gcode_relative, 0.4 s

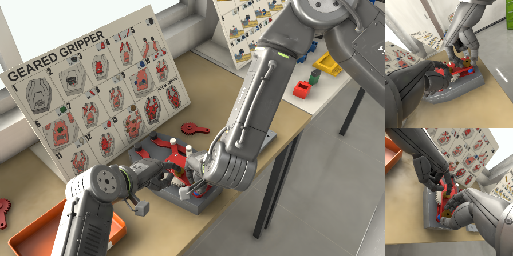R 438 -43 76, 0 0 -100, 85 -52 0, 17, tips 14 25 104, 19 55 104, 5 55 105, -8 34 55, -18 33 49. L 495 3 65, -21 -26 -94, -20 95 -22, 0, tips 27 -65 79, 24 -93 102, 4 -33 53, -8 -32 49, -19 -32 46. Base. Camera 200 315 701, 40 -57 -72, -81 -59 1

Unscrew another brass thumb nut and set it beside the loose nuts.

T1 G91 G1 X-0.5 Y-0.2 Z-0.9 A0.2 B0.3 C48.0 S0.2
T1 M100 (thumb) 0.2 2.9 -0.5
T1 M100 (index) 0.2 -2.0 0.3
T1 M100 (middle) 0.0 -1.2 0.0
T1 M100 (ring) 0.1 -0.2 -1.5
T1 M100 (little) 0.0 0.4 -2.5
T2 G91 G1 X0.0 Y-0.4 Z0.0
